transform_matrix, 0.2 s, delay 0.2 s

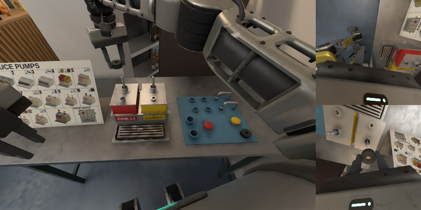R 557 7 1037, -1 0 -100, -26 97 0, 41. L 280 200 1031, 0 0 -100, 92 -38 0, 22. Base. Head -17 49. Camera 115 -23 1265, 63 -19 -75, -29 -96 0
right matrix: -0.966 -0.259 -0.009 0.557 -0.259 0.966 0.000 0.007 0.009 0.003 -1.000 1.037; gripper: 0.041
left matrix: 0.385 0.923 -0.001 0.280 0.923 -0.385 -0.001 0.200 -0.002 0.000 -1.000 1.031; gripper: 0.022
base: 0.000 0.000 0.000
head: -0.299 0.851

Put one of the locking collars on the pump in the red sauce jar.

right matrix: -0.966 -0.260 -0.002 0.559 -0.260 0.966 0.001 0.007 0.002 0.001 -1.000 1.023; gripper: 0.031
left matrix: 0.385 0.923 -0.001 0.280 0.923 -0.385 -0.002 0.200 -0.003 0.000 -1.000 1.031
